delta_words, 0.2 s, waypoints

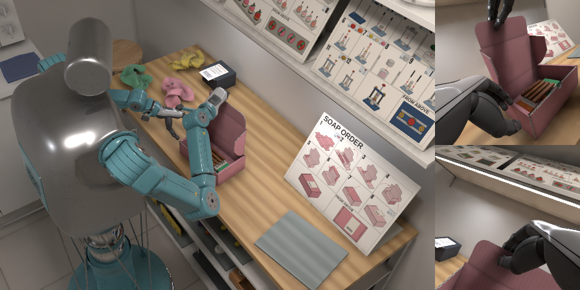R 35 1115 1311, 17 73 66, 59 -61 53, 0, tips 16 40 124, 22 54 125, 5 52 125. L -109 1293 1313, 36 88 -32, -90 24 -36, 31, tips 15 -24 125, 21 -70 125, 4 -70 125. Base. Camera 2170, 2 72 70, 100 -2 0

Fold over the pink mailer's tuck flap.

R left 4 down 4 near 4 tipaway 4 tipright 4t502527486i497480490m500492495 L left 2 down 10 tipleft 2 close 1t500500500i499502500m500500500 B500500500
